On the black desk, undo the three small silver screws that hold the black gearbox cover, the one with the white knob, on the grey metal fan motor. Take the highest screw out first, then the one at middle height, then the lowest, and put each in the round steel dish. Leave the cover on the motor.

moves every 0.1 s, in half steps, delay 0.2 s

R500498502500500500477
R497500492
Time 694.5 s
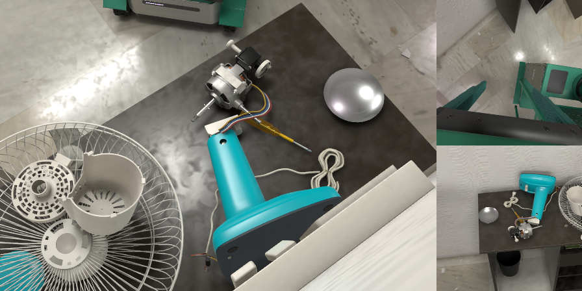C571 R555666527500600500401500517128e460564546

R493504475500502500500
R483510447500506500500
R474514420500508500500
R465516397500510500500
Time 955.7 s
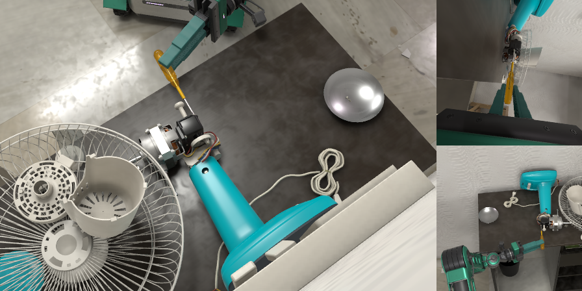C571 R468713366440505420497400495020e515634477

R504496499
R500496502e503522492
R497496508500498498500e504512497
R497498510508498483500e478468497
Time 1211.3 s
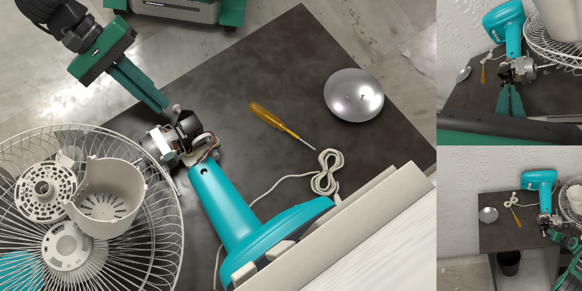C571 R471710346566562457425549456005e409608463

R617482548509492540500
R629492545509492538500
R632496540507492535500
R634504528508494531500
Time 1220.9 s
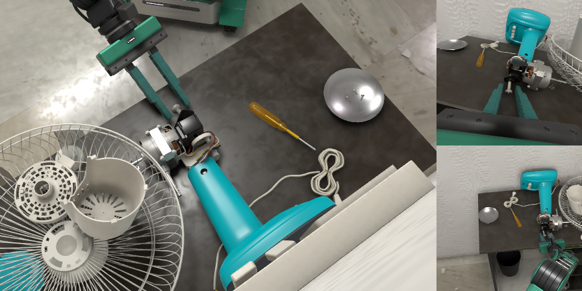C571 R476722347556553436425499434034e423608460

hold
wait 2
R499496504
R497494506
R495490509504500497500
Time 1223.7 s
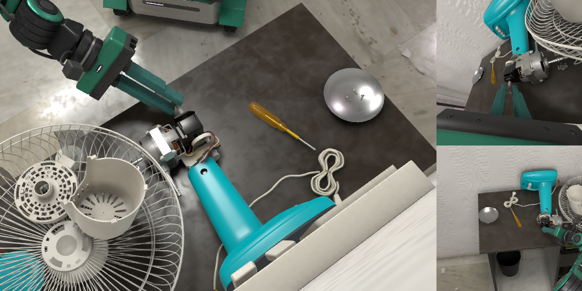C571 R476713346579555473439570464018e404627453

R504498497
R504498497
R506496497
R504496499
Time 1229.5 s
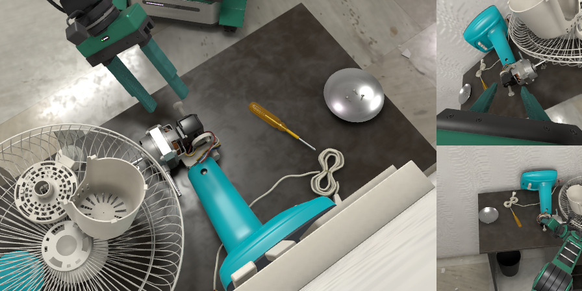C571 R473702343550571451418557498067e422600468

R513486479511568538500
R511498477511566538500
R515508480509562536500
R514510484508556531500
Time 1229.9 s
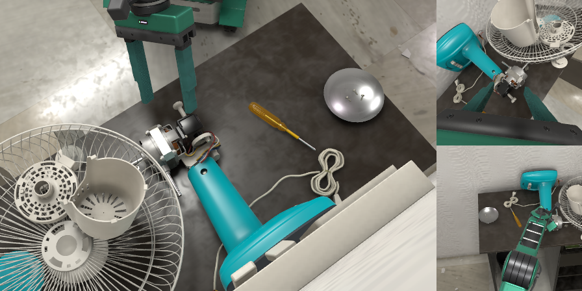C571 R474698338505582444416533542084e448594471

R514508488505546525500e643656440
R510506489505538523500e624670446
R511504493503532521500
R510504497502528516500
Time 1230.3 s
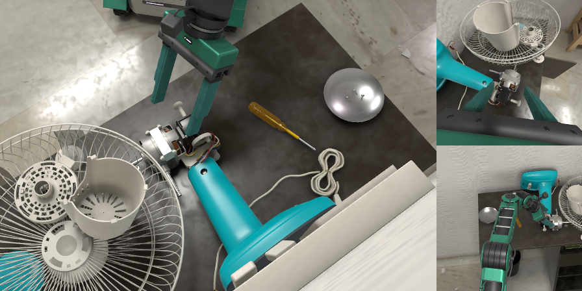C571 R476700334467583455434514574084e478615462

R508502503501518510500
R507506507501506506500
hold
hold
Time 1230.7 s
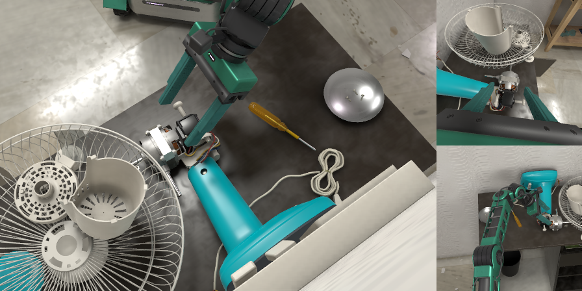C571 R478700332450579466449505586084e492643455

hold
hold
R494504503500500500500
R488514500
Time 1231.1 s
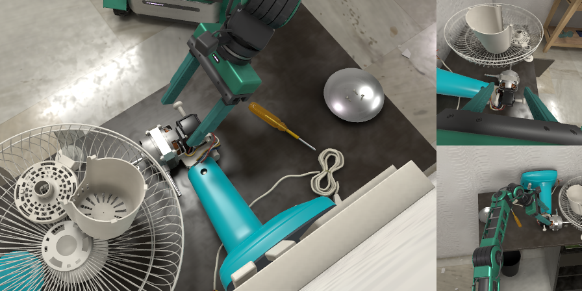C571 R478701332449579466449504586084e492643455

R479528493502500502500
R475534491
R469542490502500502500
R473532492502500500500
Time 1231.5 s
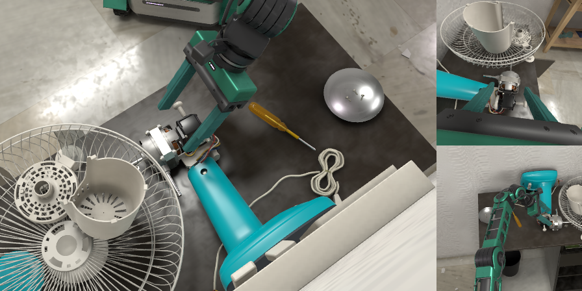C571 R475705330448579467449503586084e491646453

R477532493502500500500
R478526497502500502500
R486520502e471552478
R487512506e476532485
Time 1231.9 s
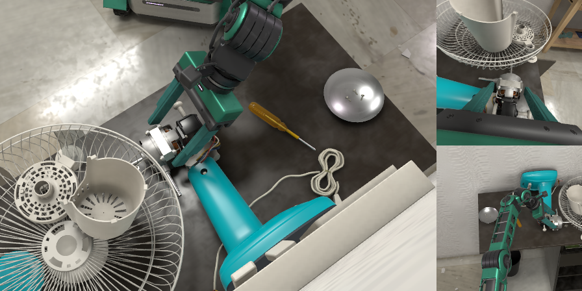C571 R471712326447579468449501586084e487655449

R493500509e479528487
hold
hold
R498498512500500498460
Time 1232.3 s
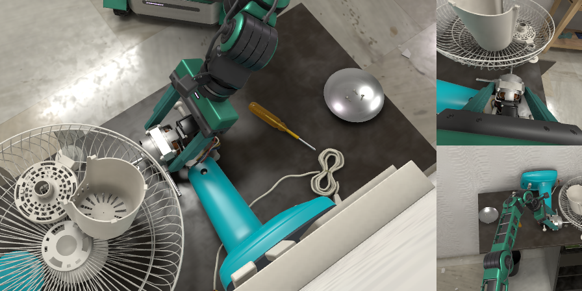C571 R469715325447579469449499586084e486657448

R496498512500500500460
R496498512500500500460
hold
R494498511498500500460
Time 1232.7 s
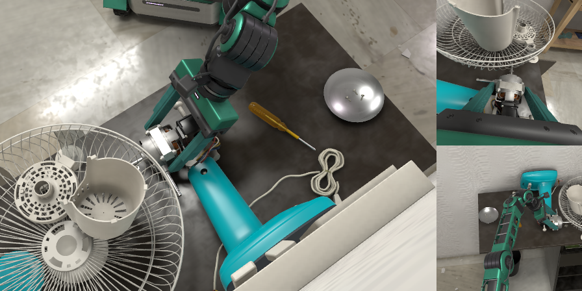C571 R469715325447579469449499586084e485658448

R499498510498498500490
R499498510500500500490
R499498510500500500490
hold
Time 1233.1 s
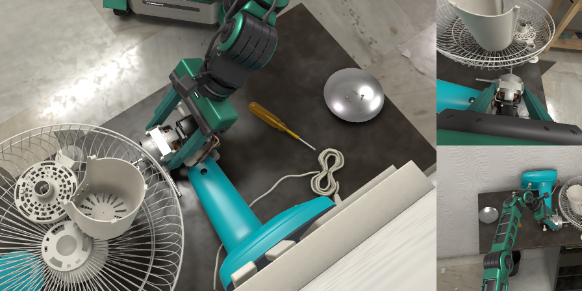C571 R469715325447579469449499586073e485658448

hold
hold
hold
R496498514498500498500
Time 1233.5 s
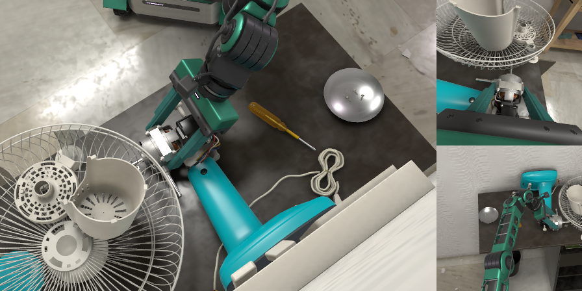C571 R469715325447579469449499586073e485658447

R495496520
R496494528
R497494536498502500500e505490505
R504492543e509486507
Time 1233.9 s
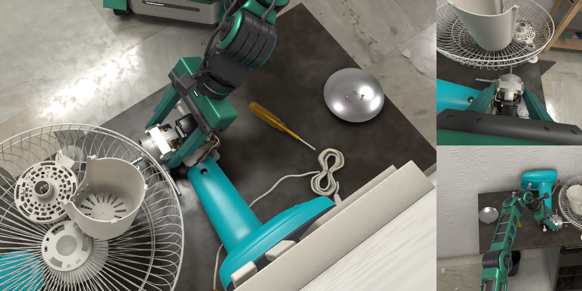C571 R469715326447579469448499586073e486655449

R510492544
R517492541
R525492538500504500500
R528492530
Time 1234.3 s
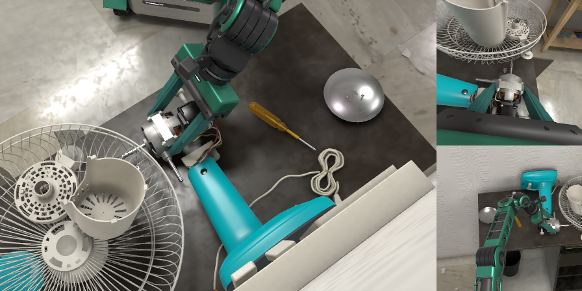C571 R470715333447579468449500586073e490644454

R531492524
R530492520
R528492518
R522492515
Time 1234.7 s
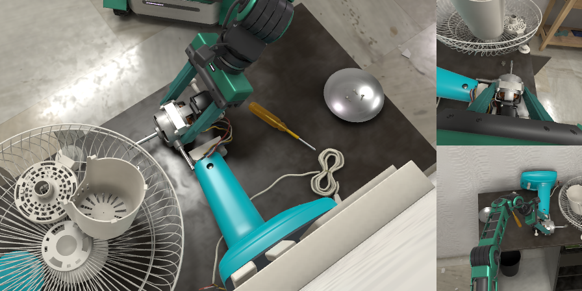C571 R476715339446578470451500587073e495641458

R517492512
hold
hold
hold
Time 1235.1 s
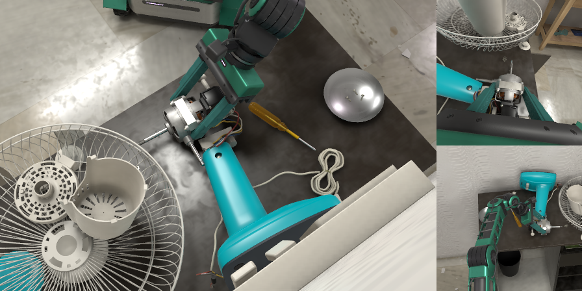C571 R480715340446579470450499587073e497641459

hold
R499490510496504497500
R500488516494512497500
R500486528492524497500
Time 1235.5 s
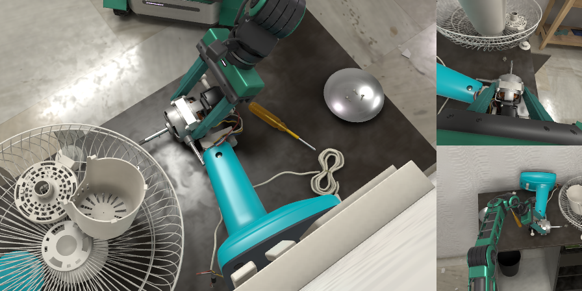C571 R480715340447579470451500587073e497640459

R503484539490530497500
R508484547488532498500
R515480552486530498500
R524484550488522498500
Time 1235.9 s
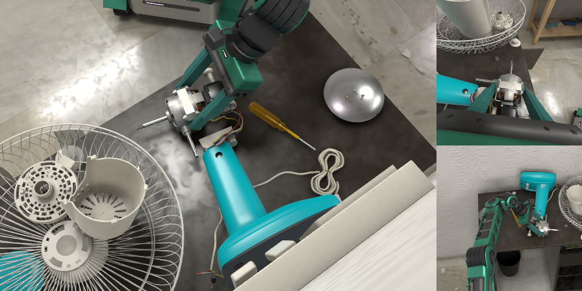C571 R480713346444579475467506594073e498642459

R526486546490516497500
R533494537
R536492531
R539494527498498502500
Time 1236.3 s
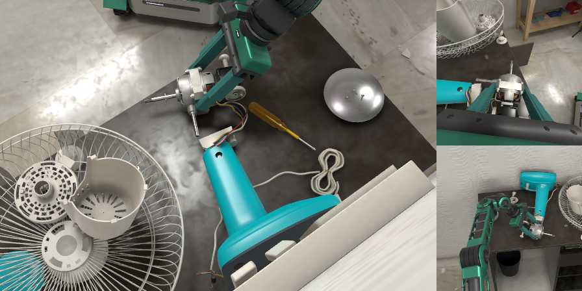C571 R486712355442578478481514597073e504639464

R535492525
R528492518
R519492513500498500500
R509494509
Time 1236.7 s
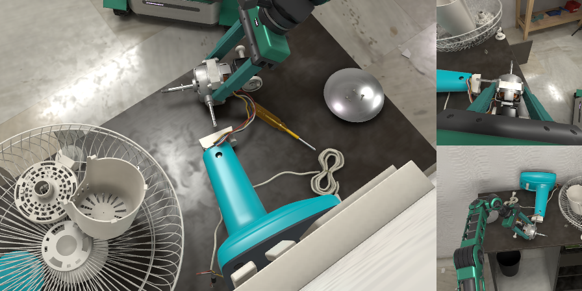C571 R494712359442578477480514597073e508639468

hold
hold
hold
hold
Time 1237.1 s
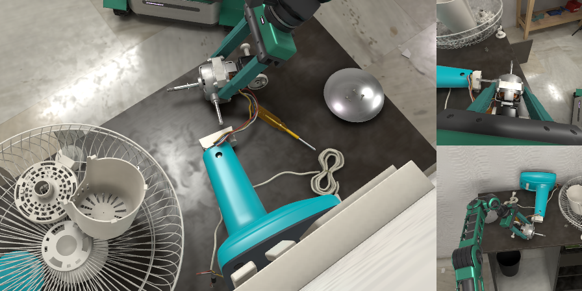C571 R495712360442578477480514597073e508638468

hold
R497492506498500502500
hold
hold
R497492506
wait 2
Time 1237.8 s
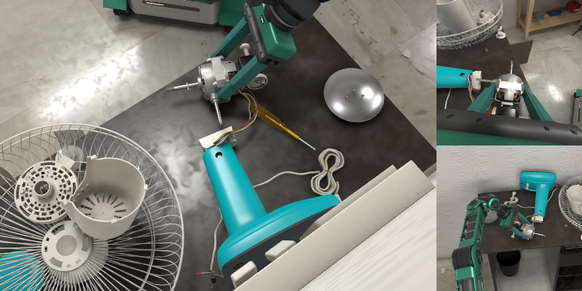C571 R495712360442578476479514597073e508638468

R501492508500494500500
R504492513500484500500
R510492515500472502500
R514492516502462502500
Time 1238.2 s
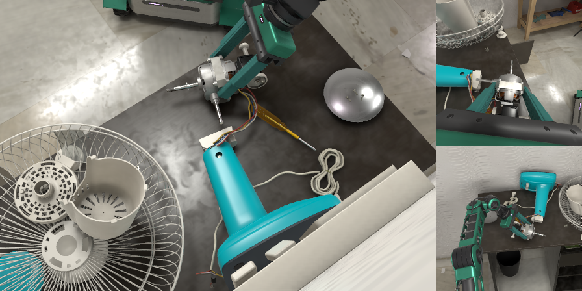C571 R495712360443578475476514596073e508636469

R515492510506456503500
R512494502510452503500
R511498493511454508500
R508498487511460510500
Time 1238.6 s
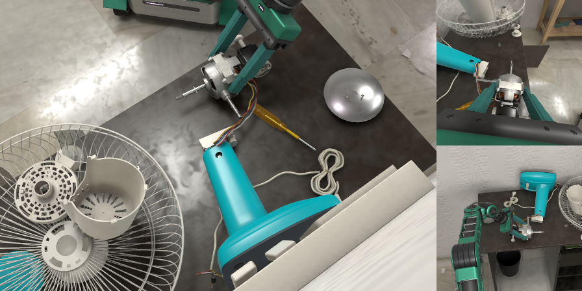C571 R498713362453578459445510583073e499615475

R508500485509470507500
R502502488507480507500
R503500496
R502498502500496502500
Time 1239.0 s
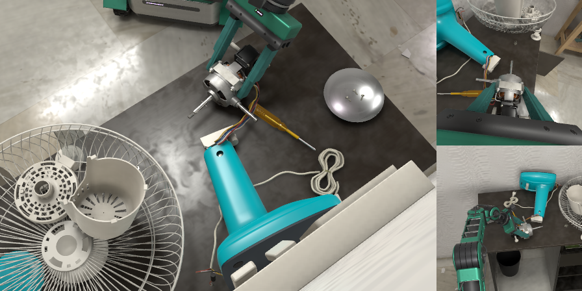C571 R499714358458579455427501569073e497613475

hold
hold
R500498502500500500514
hold
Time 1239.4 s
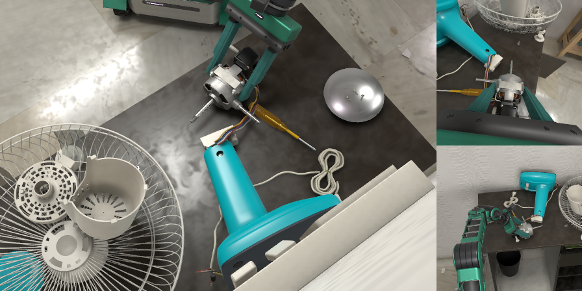C571 R499715358458578454426500567073e497613475

hold
hold
R501500506
R505492509
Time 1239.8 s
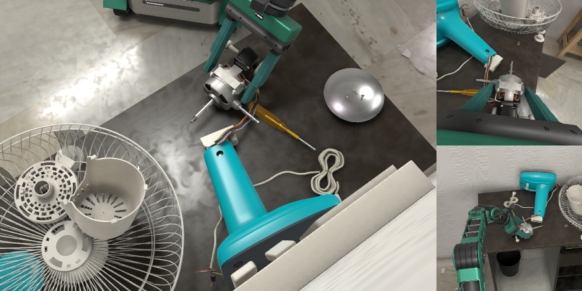C571 R499715357458579454426500567087e497613475

R510480513
R517464522
R522452529502500498540
R519444523509500491540
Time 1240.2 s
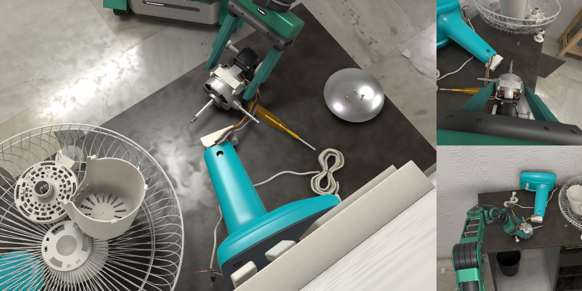C571 R500712359459579454426500567087e497612476

R511444511518502484540
R497444496530502472533
R488448482541500461500
R475446473544500457500
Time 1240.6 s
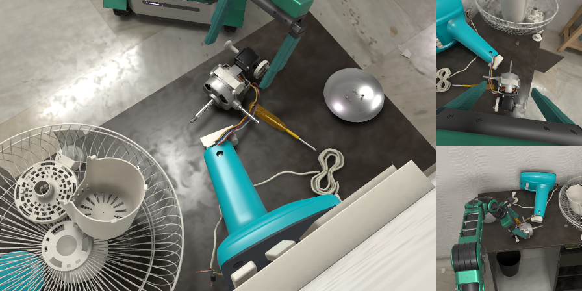C571 R504701363465586462426500567127e494607479

R479450475544500459500
R480460483537500467500
R483474492525500475500e453610413
R490486501514500486500e469584441
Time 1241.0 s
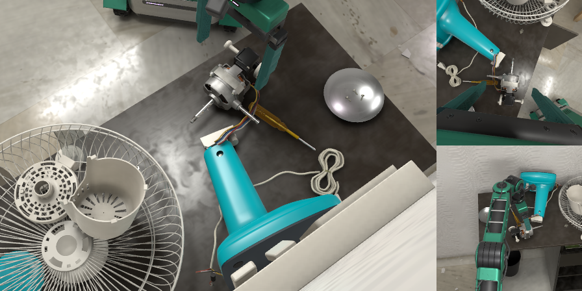C571 R500690357492599491426500568128e479613465

Re485562460
hold
hold
hold
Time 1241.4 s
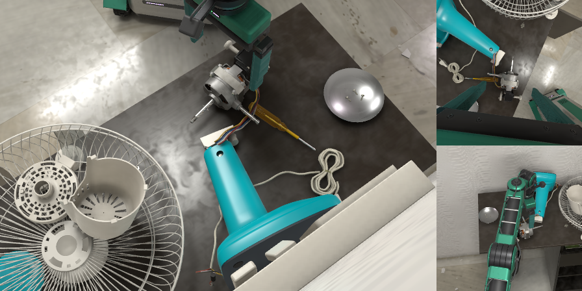C571 R499688356500600500426500568128e473622456

hold
hold
R501500506
hold
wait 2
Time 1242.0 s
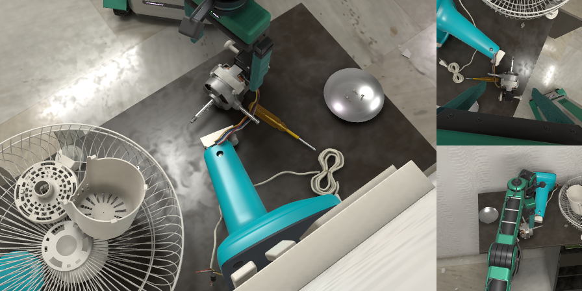C571 R499688356500600500426500568128e473622456

hold
hold
hold
hold
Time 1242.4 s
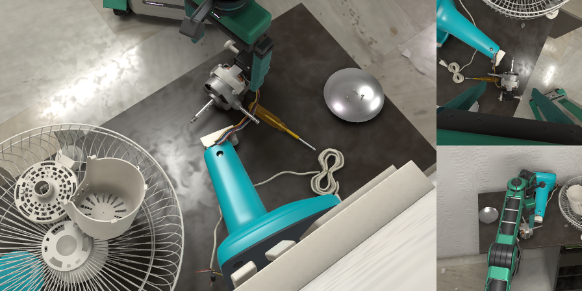C571 R499688356500600500426500568128e473623456

hold
hold
hold
hold
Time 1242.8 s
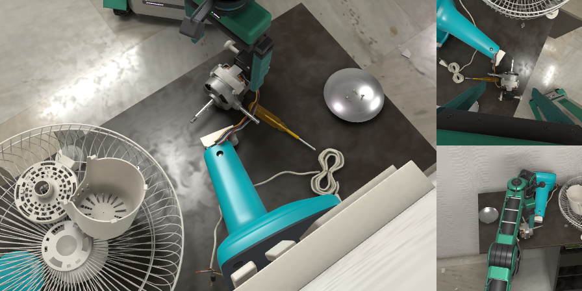C571 R499688356500600500426500568128e473623456

done
